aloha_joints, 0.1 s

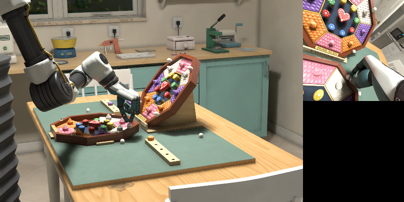R joints -4 22 97 -15 -89 83, 354 -454 859, 0 0 -100, 16 -99 0, 0, tips 15 38 124, 17 52 126, 7 43 74, -10 40 66, -22 39 60. Torso joints 446. Base. Camera -1301 -821 1331, 96 17 -24, 17 -99 -2
[-0.069, 0.379, 1.700, -0.270, -1.549, 1.452, 0.00, 0.015, 0.038, 0.124, 0.017, 0.052, 0.126, 0.007, 0.043, 0.074, -0.010, 0.040, 0.066, -0.022, 0.039, 0.060, 0.446, 0.000, 0.000, 0.000]

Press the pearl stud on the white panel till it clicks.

[-0.067, 0.371, 1.679, -0.279, -1.529, 1.456, 0.00, 0.015, 0.043, 0.124, 0.017, 0.051, 0.125, 0.007, 0.043, 0.074, -0.010, 0.040, 0.066, -0.022, 0.039, 0.060, 0.446, 0.000, 0.000, 0.000]
